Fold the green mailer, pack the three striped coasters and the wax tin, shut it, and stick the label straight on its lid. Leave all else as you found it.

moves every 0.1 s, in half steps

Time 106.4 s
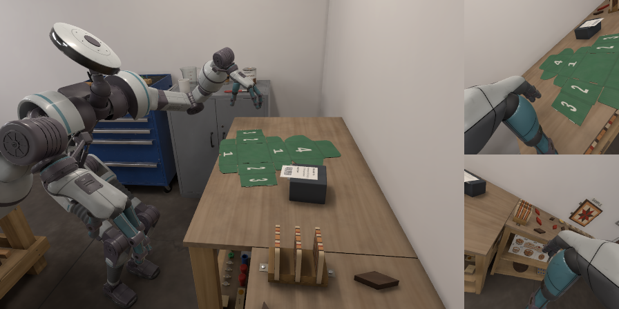C527 R431605365499600500590501457119t521486652i530630654m506630655e310609377 L506609605500600500410500544119t521513652i530370654m506370654e428627685

hold
R500496500 L500498500
R500488500e503496500 L500490500e497486502
R500478500e504490502 L500478500e497474505
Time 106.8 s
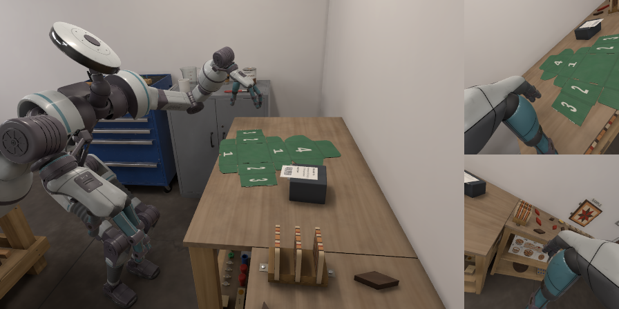C527 R431604365499600500590500457119t521486652i530630654m506630655e311609377 L506608605500600500410499544119t521513652i530370654m506370654e428626685

R498470501e505480503 L498468501e495464507
R498464501500500500500e505474503 L498464501e494458505
R500454500e505464503 L500454500e495450507
R500446500e510462503 L500446500e498442507
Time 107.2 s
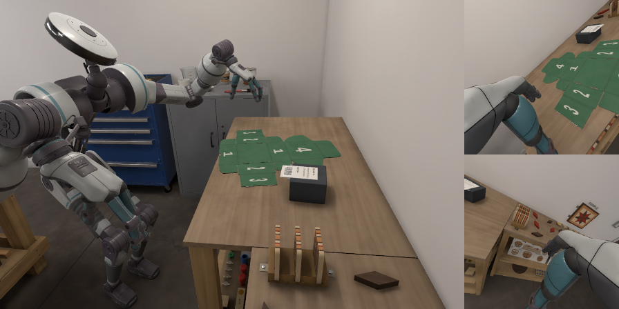C527 R431595365500600500590500457119t521486652i530630654m506630655e312603377 L506599605500600500410499544119t521513652i530370654m506370654e427616687

R500442500e511460501 L500442500499500498500e499440508
R500452500e507464502 L500452500e498450504
R500456500e505466503 L500456500e498454504
R500460500e502466503 L500460500e498456501
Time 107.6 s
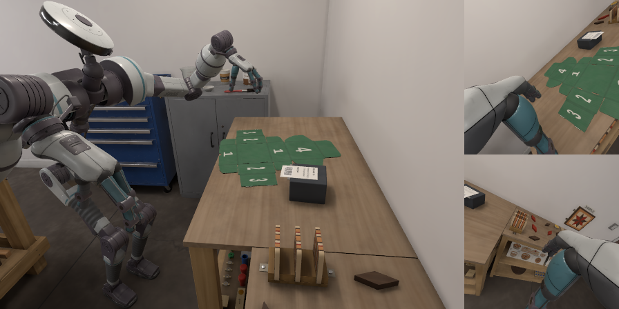C527 R431586365500600500590500456119t521486652i530630654m506630655e314595378 L506590605500600500410500544119t521513652i530370654m506370654e427605688

R500456500499500498500e502464503 L500456500e500454503
R500458500e502464503 L500460500e498456501
R500456500e502462503 L500458500e497456502
R500456500e502460503 L500456500e497454502
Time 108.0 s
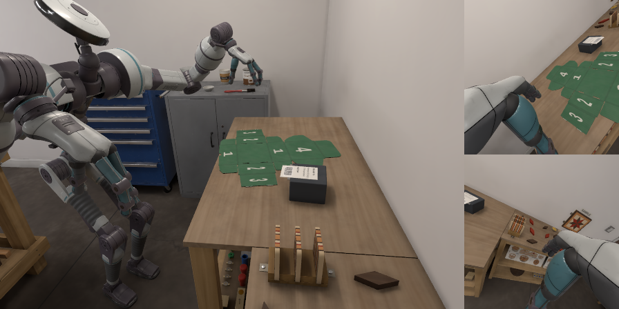C527 R431575365500600499590499456119t521486652i530630654m506630655e314588378 L506580605500600500410500544119t521513652i530370654m506370654e427595688

R500456500e502458503 L500456500e497454502
R500454500e502458503 L500454500e497452502
R500456500e501458504 L500456500e497454502
R500454500e501456504 L500452500e497452502
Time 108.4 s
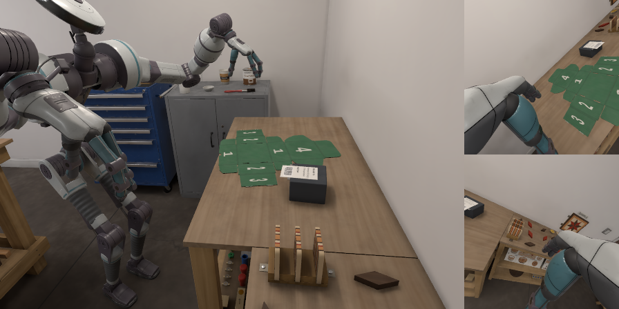C527 R431566365500600499590499456119t521486652i530630654m506630655e315579379 L506570605500600500410500544119t521513652i530370654m506370654e426585689

R500452500e501454504 L500452500e495450504
R498450501e499454506 L500452500499500498500e495448504
R498456501e497456505 L498456501e492454503
R500458500e498458507 L498458501e494454502
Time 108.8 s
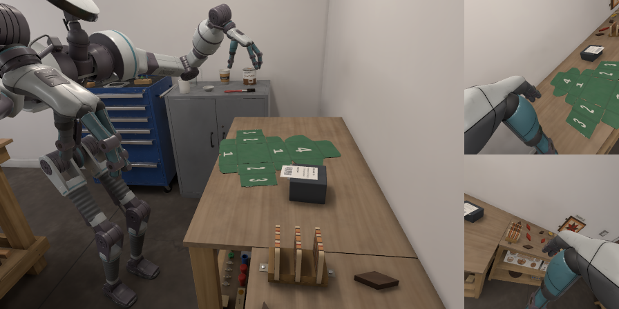C527 R431556365500600499590499457119t521486652i530630654m506630655e315569380 L506560605501600499410501544119t521513652i530370654m506370654e425575689

R500458500e496456508 L500458500e494452502
R500454500499500498500e496454508 L500454500e492448503
R500454500e496454508 L499456498e492448503
R500460500e497456510 L498460501e491448505
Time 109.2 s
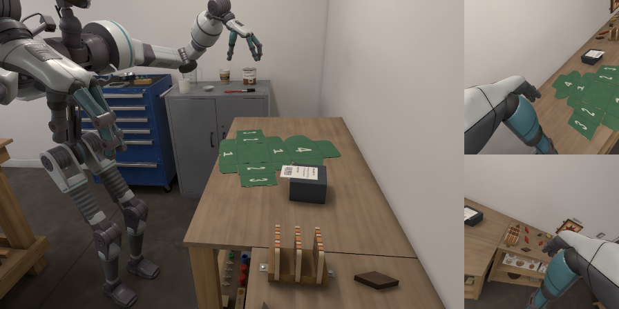C527 R431547365501600499590499457119t521486652i530630654m506630655e315560382 L505551605501600499411501545119t521513652i530370654m506370654e424564690

R500460500e499458511 L500462500e489448506
R500464500e500458513 L500462500e489446506
R500468500501500502500e498460514 L502466499e488448504
R502480499e495464517 L502478499501500502500e485456504
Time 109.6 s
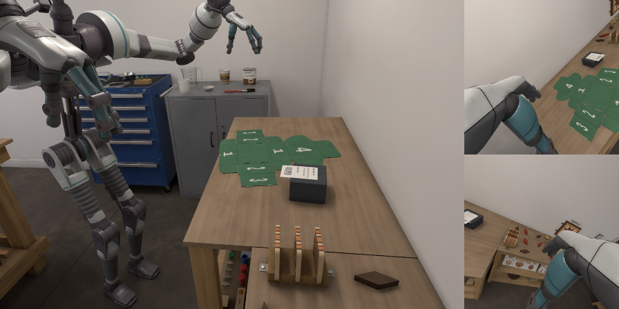C527 R431539365500600500590500457119t521486652i530630654m506630655e315551384 L506544605501600499410501544119t521513652i530370654m506370654e421553691

Re497478515 L503490500e490466503
R503506500501500502500 L502500499501500502500e492482503
R503514500 L502510499e497496502
hold
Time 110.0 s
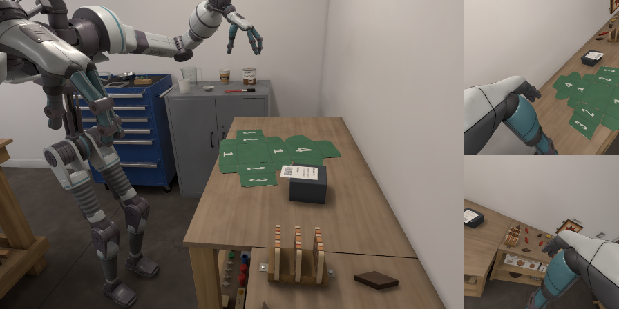C527 R431541365499600501590501457119t521486652i530630654m506630655e314549387 L506545605499600500410499545119t521513652i530370654m506370654e420548692

hold
R498492501
hold
B502498505
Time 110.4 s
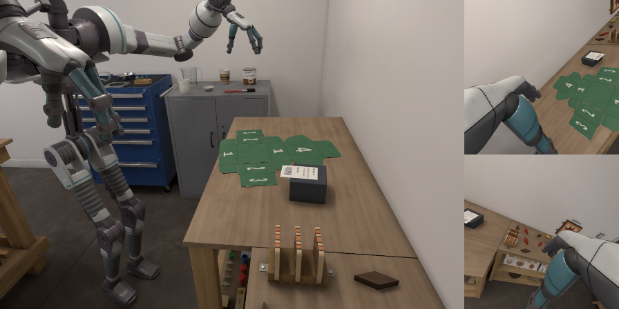C527 R431540365499600500590501457119t521486652i530630654m506630655e314549386 L506544605499600500410499544119t521513652i530370654m506370654e420548692

B506494517
B512489533
B519485548
B524481560
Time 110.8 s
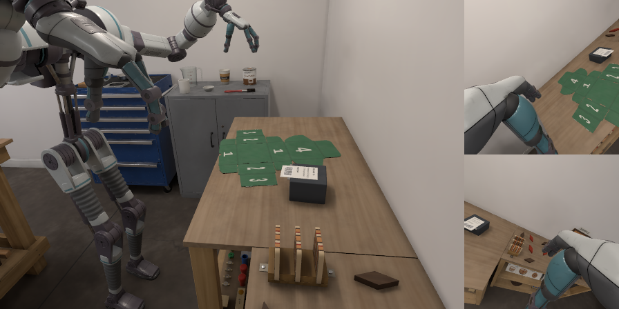C527 R453540371500600500594500466119t521486652i530630654m506630655e330549381 L502544617500600500406500535119t521513652i530370654m506370654e410548694

R505502496 B527478568
B528477573
B529477575
B528478572
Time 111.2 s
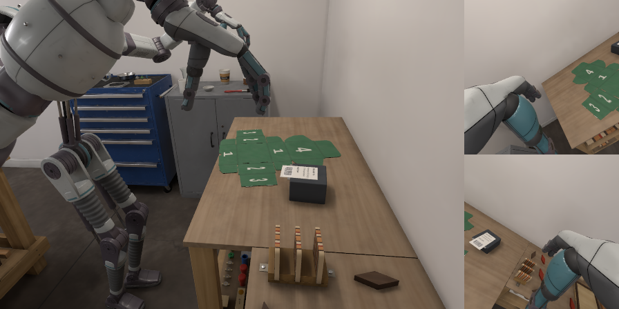C527 R496540388499600500599501487119t521486652i530630654m506630655e372549372 L492544639500600500401500514119t521513652i530370654m506370654e386548695

B525480565
B521483555
B516486543
B511491527
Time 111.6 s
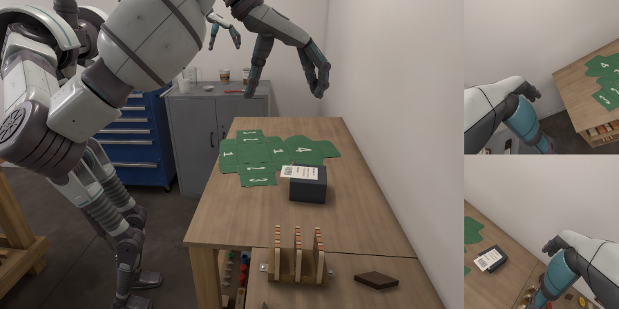C527 R522541404499600500600501501119t521486652i530630654m506630655e407549372 L483544652499600500400499500119t521513652i530370654m506370654e367548693

B505496512
hold
hold
hold
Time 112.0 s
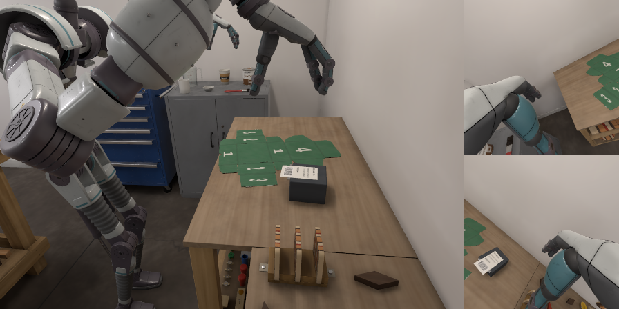C527 R524540407500600500600500503119t521486652i530630654m506630655e411549372 L480544655500600500400500498119t521514652i530370654m506370654e365548692

hold
hold
hold
hold
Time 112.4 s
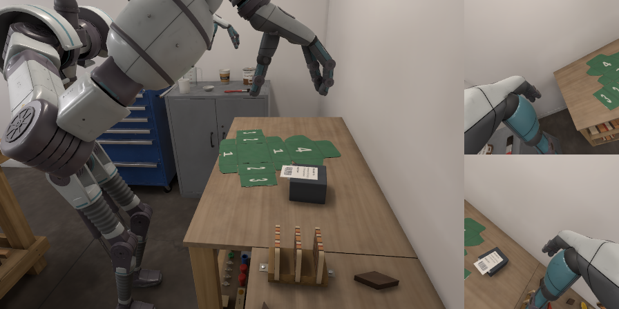C527 R525540407499600500600501503119t521486652i530630654m506630655e411549372 L481544654499600500400499498119t521514652i530370654m506370654e364548692

hold
hold
R500500500 L500500500i499500500m500508500
Li496500500m500532494
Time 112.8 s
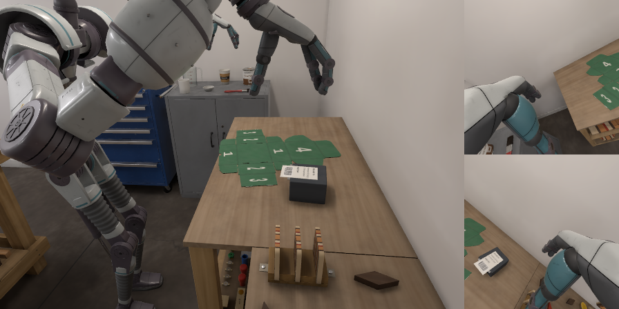C527 R525540407500600500600500503119t521486652i530630654m506630655e411549372 L481544655499600500400499498119t521514652i530370654m506371654e364548692

Li493500499m501562471
R500500500 Li493500499m502564445
Lm502541451
hold
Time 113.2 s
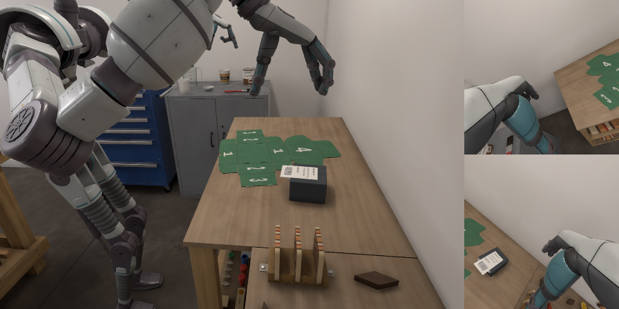C527 R525540407500600500600500503119t521486652i530630654m506630655e411549372 L481544654499600500400499498086t521514652i522371653m508444602e364548692

Lm501503491
Lm501501493
hold
Ri499500500m500492500
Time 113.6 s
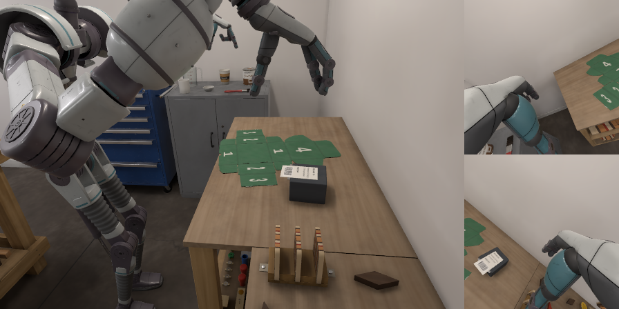C527 R525540407500600500600500503119t521486652i530630654m506630655e411549372 L481544654499600500400499498085t521514652i522371653m509445593e364548692

Ri496500500m500468494
Ri493500499m501438471
Ri493500499m502435445
Rm502459451
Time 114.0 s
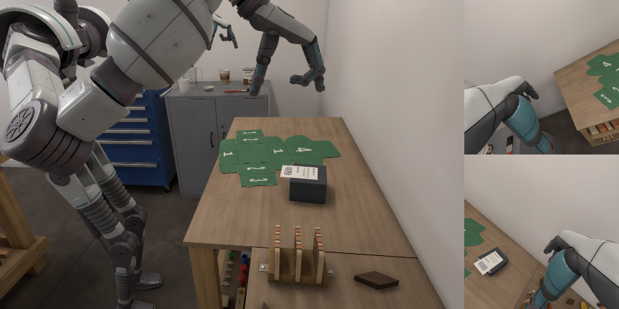C527 R525540407500600500600500503088t521486652i523629653m507561615e411549372 L481544654499600500400499498085t521514652i522371653m509445593e364548692

hold
Rm501497491
Rm501499493
hold
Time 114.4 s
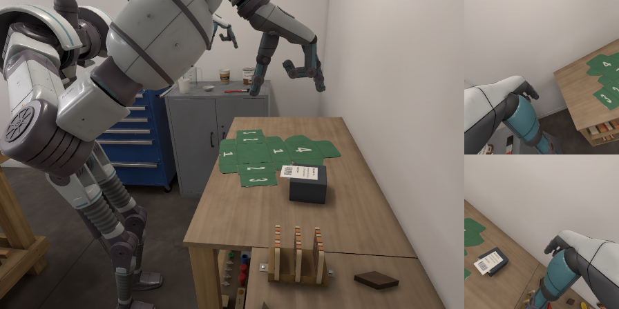C527 R525540407500600500600500503085t521486652i522629653m509555595e411549372 L481544654499600500400499498085t521514652i522371653m509445593e364548692

L502504499
L505516491
L512534480498500501500e512522493
L519552469497498502500e518534488
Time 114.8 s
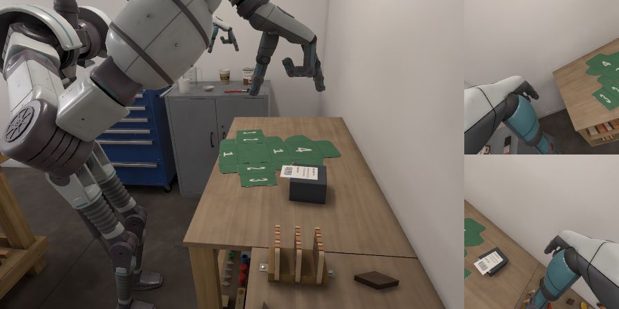C527 R525540407500600500600500503085t521486652i522629653m509554593e411549372 L482547653499600500400499498085t521514652i522371653m509445593e365550691

L526570456497498502500e526544482
L530580441497500502500e528552478
L532594421497502502500e535562470
L532600405496502501500
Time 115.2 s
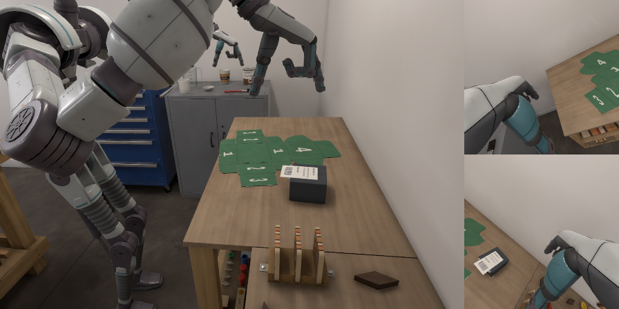C527 R525540407499600500600501503085t521486652i522629653m509554593e411549372 L488566638497600497400497498085t521514652i522371653m509445593e372560687

L533602387496502501500
L529606370496506501500e549574453
L527598354496508498500e551572449
L521590343493508495500e551570442
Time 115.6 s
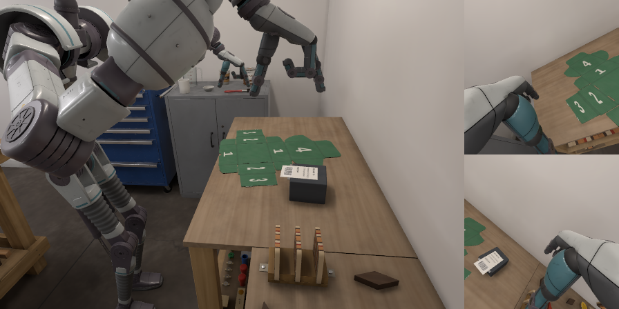C527 R525541407499600500600501503085t521486652i522629653m509554593e411549372 L494587610496600494400496502085t521514652i522371653m509445593e382575677

L512578335492510493500e551568436
L502568329494512492500e550564435
L494556329494514492500e549558433
L489542335493514491500e546550433
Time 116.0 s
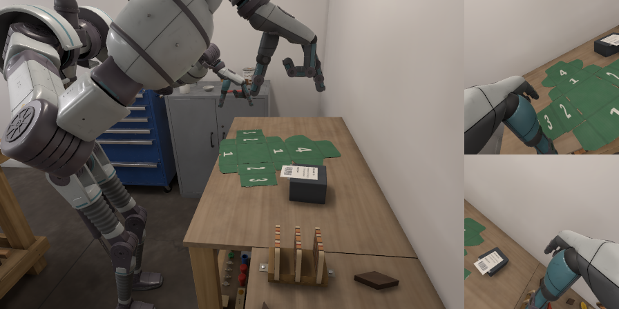C527 R525540407499600500600501503085t521486652i522629653m509554593e411549372 L495600579500600490400501510085t521514652i522371653m509445593e393589663

L483532347493512491500e541542439
L479524361491512492500e536536443
L478514379492512493500e531528449
L477508401494510492500e525522457
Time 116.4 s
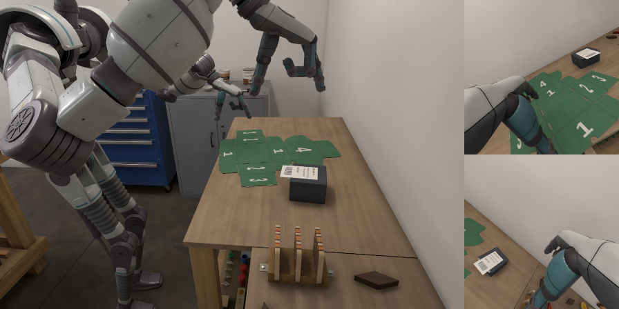C527 R525540407500600500600500503085t521486652i522629653m509554593e411549372 L490605547505599485402508519085t521514652i522371653m509445593e402596651

L479506425495508494500e518516468
L486506450e511512478
L494498474496502498500e507504489
Le502500499
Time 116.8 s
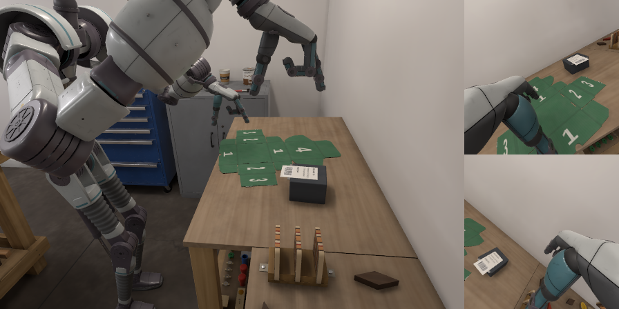C527 R525540407500600500600500503085t521486652i522629653m509554593e411548372 L488605537507598483403510521085t521514652i522371653m509445593e405599645

hold
hold
hold
R500502500
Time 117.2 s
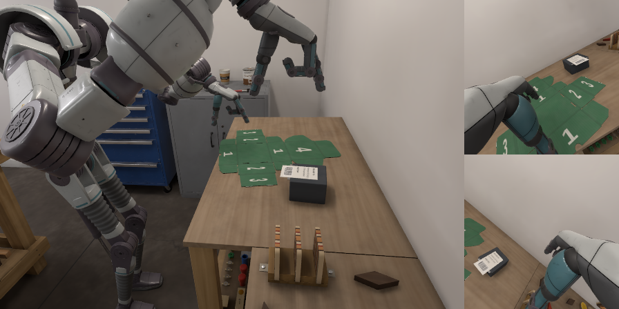C527 R525540407500600500600500503085t521486652i522629653m509554593e411549372 L488605537507598482403511521085t521514652i522371653m509445593e405599646

R503508510498494501500
R509522534497484502500
R517542563494472502500e518512516
R521560593491458502500e526516523
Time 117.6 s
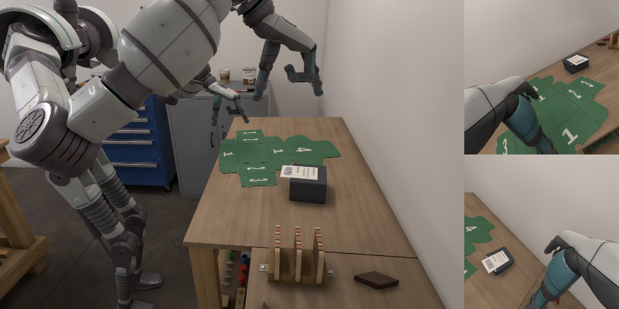C527 R527546416498600497598502517085t521486652i522629653m509554593e413550374 L488605537507598482403510522085t521514652i522371653m509445593e405599646

R522574621490446503500e535520531
R521590645488436502500e542528540
R515598664490428500500e547530547
R505602677490422497500e547532552
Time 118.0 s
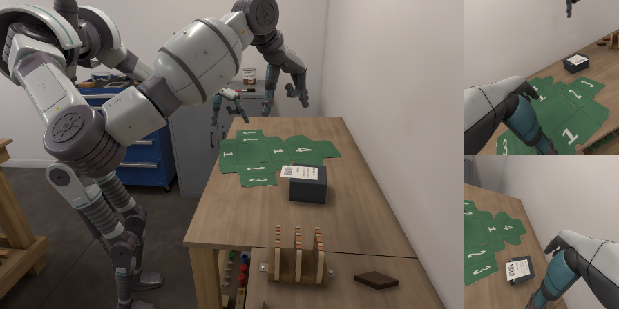C527 R531565446501599488580507560085t521486652i522629653m509554593e422555382 L488605537507598482403510521085t521514652i522371653m509445593e405599646

R493602684493420495500e546532555
R482598686497420492500e545530556
R474594679498424491500e542528556
R467586664501430492500e538526554
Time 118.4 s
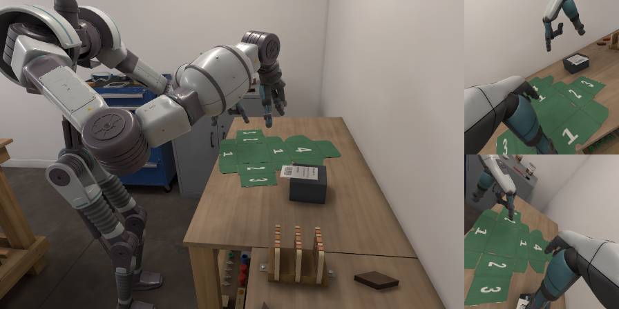C527 R527585484514598488536507593085t521486652i522629653m509554593e432561394 L488605537507598482403510521085t521514652i522371653m509445593e405599646

R463572647503438490500e533522551
R462562622504448492500e526520543
R466546596505460493500e519514533
R477532564505474496500e513510523
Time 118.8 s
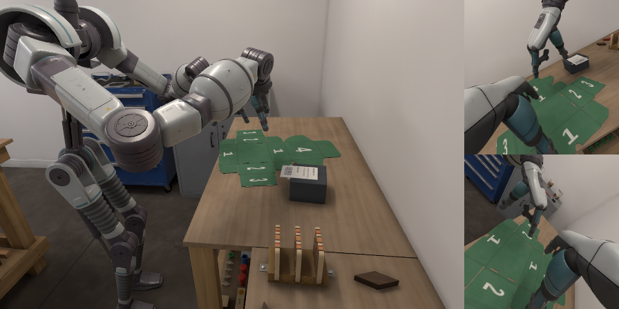C527 R520597508522597495503504600085t521486652i522629653m509554593e438565403 L488605538507598482403510521085t521514652i522371653m509445593e405599646

R486516534503486498500e506506513
R496508511e501504504
hold
hold
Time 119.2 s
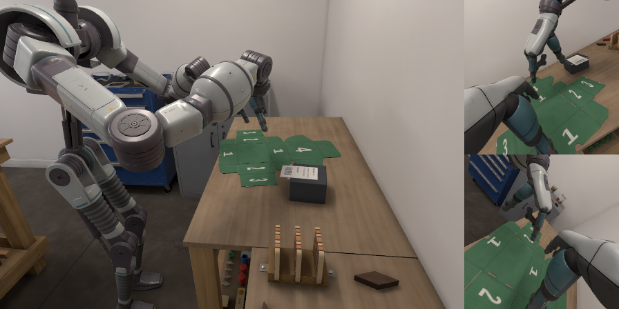C527 R519598511523597497499503600085t521486652i522629653m509554593e438565405 L488605537507598482403510522085t521514652i522371653m509445593e405599646

hold
hold
hold
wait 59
R498540501 L495510504499500496500t500497501i500503501
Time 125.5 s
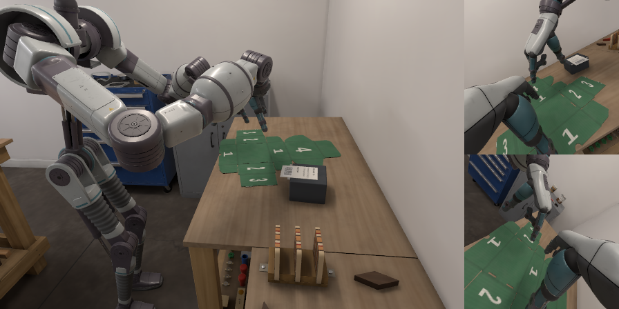C527 R519598511523597497499503600085t521486652i522629653m509554593e438566405 L488605537507598482403511522085t521514652i522371653m509445593e405599646

R498580501 L491520507498500491500t500498500i500507502
R497606500 L487528510497498490500t500496501
R500594500 L487522510498498488500t500495501i500506501
R498586501 L487522510498498488500t500492501i500505501
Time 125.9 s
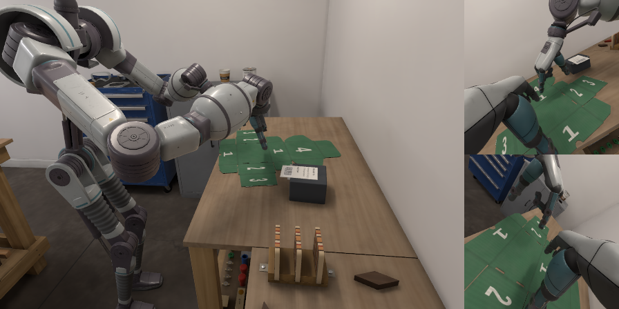C527 R519618511522597497499503600085t521486652i522629653m509554593e435573406 L486610539515597481404518520076t522509653i522379655m509445593e397601649

R498580501500498500500 L487524510497498490500t500491502i500507502m500500499
R500570500 L489524509496498488500t500499500i500501500m499500500
R500560500e491516505 L487524510497500487500t500499499i500503499
R500536500 L487526510498500488500t500496499i500504499m500500501
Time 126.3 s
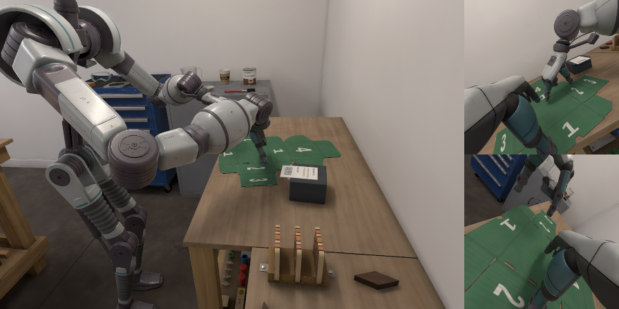C527 R519632511522598497498503600085t521486652i522629653m509554593e432579408 L484615541523595479406527519069t522503653i522383655m508445593e388603652

L487524510497498490500t500492499i500503499
L489524509497498490500t499490500i499504500
L487526510497498490500t499495500i499505500
L487526510498498488500t500494500i500506500
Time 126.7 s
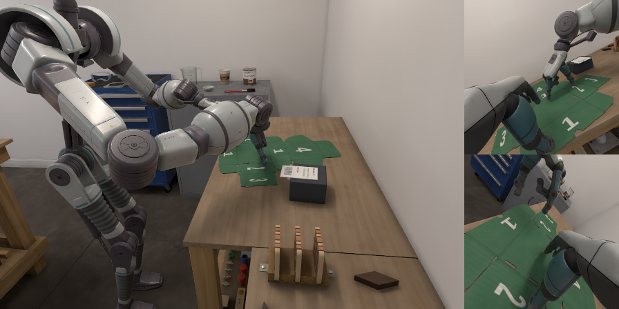C527 R519633511522597497498503600085t521486652i522629653m509554593e432579408 L481620543530593477408534517057t521494653i521389655m509445593e379605654

L487524510498498488500t500495500i500506500
L489524509496498488500i500505500
R500500500 L489524509496498488500t500496499i500506496
L486528508498498488500t500495497i500505496
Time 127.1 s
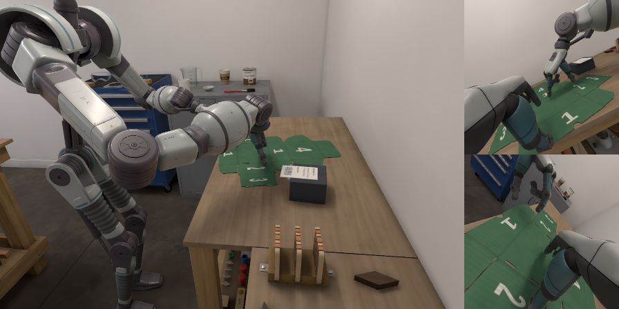C527 R519633511522597497498503600085t521486652i522629653m509554593e432579408 L479625545538589476411542515047t521489653i521397653m509445593e369607655

L488532507498500488500t501495494i501505492
L491542507497500490500t501493488i501504492e452510497
L493552508497498490500t502493486i501504492e451514493
L498560507i501504492
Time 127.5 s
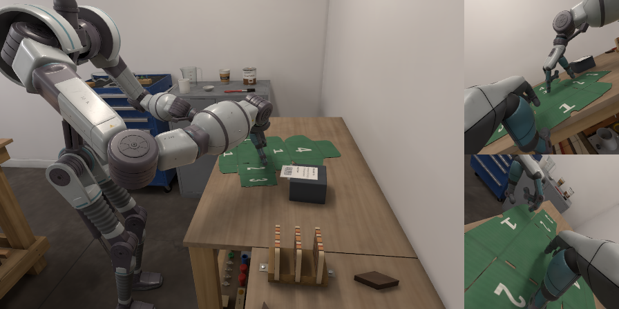C527 R519633511522597497498503600085t521486652i522629653m509554593e432579408 L478632547544586475413548514036t523480642i523403644m509445593e360609654

L500564503t500494498i501506497m500500498
L503540500t500491499i501510497m500501496
R500500500 Lt500500499i500499500m500501500
Lt500499498i500501499m500500499
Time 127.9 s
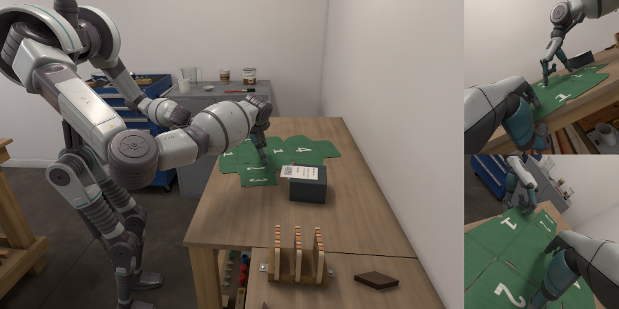C527 R519633511522597497498503600085t521486652i522629653m509554593e432579407 L478641547545586475414549513026t523474637i524409640m509446591e355612652

Lt500498499i500502499m500500497
Lt500503500i500498499m500499501
R500508500 Li500497499
R500520500
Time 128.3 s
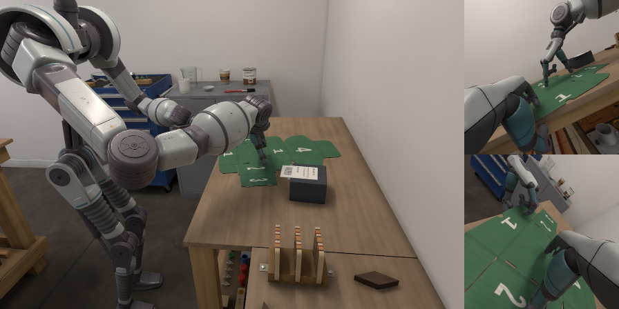C527 R519634511522597497498503600085t521486652i522629653m509554593e432579408 L478641547545586475414549513030t523477637i524407639m509446592e355612652

R500528500 Li500498499
R500526500
R502526499 L501500502
R500536500
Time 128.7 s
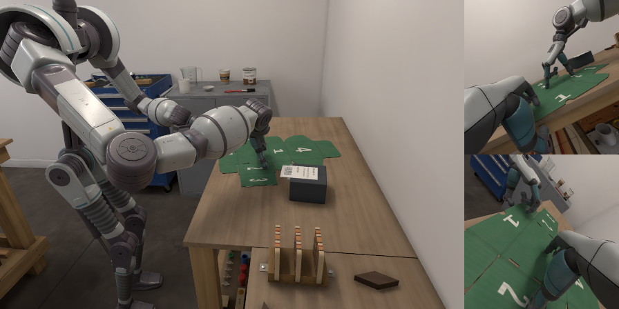C527 R519637511523597500498501600086t521486652i521631652m509554593e431581408 L478640547545586475414549513032t524478637i524406638m509445593e356612652

R500540500
R503542500
R504544499i503499501
Rt504502501i504499501
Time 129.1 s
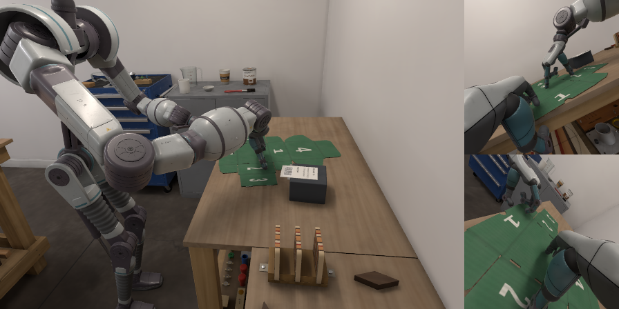C527 R518637511523597501498500600087t518485651i518630652m509554593e430582408 L477641547545586475414549513032t524478637i524406638m509445593e355611652

Ri505499501
Rt505503501i506499501
Rt506503501
Ri507499501
R504546499t507504502i507498501
